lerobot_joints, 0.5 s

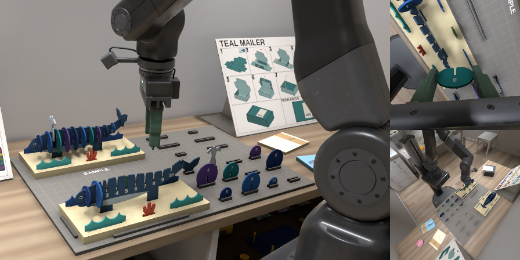R joints -11 31 99 -1 50 -47, 487 15 156, 0 -1 -100, 85 -53 1, 54. Torso joints 476. Base. Camera -161 562 487, 65 -67 -35, -69 -72 9
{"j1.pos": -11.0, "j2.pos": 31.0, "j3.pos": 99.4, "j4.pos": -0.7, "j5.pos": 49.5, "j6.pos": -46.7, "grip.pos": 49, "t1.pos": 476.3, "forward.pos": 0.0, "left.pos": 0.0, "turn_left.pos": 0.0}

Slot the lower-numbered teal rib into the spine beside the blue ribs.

{"j1.pos": -24.3, "j2.pos": 33.3, "j3.pos": 98.6, "j4.pos": 0.0, "j5.pos": 48.1, "j6.pos": -53.9, "grip.pos": 43, "t1.pos": 476.3, "forward.pos": -0.1, "left.pos": 0.1, "turn_left.pos": 0.0}
